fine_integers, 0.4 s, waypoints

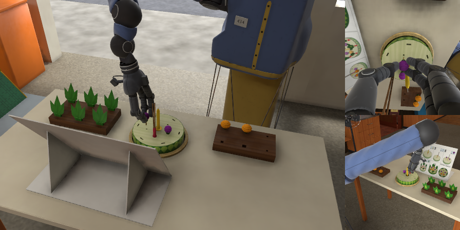R 784 -152 911, -5 25 -97, -97 -26 -1, 12, tips 0 -18 176, 15 19 178, -15 15 178. Base. Camera 1451 359 1542, -69 -41 -60, -52 85 2
78441,-15157,91123,-23538,17993,2902,1250,0,-1808,17647,1517,1852,17839,-1517,1532,17768,0,0,0

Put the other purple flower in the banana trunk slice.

78409,-15219,90476,-23503,17994,2861,0,0,-108,16947,1517,351,17239,-1517,328,17268,-3,5,3
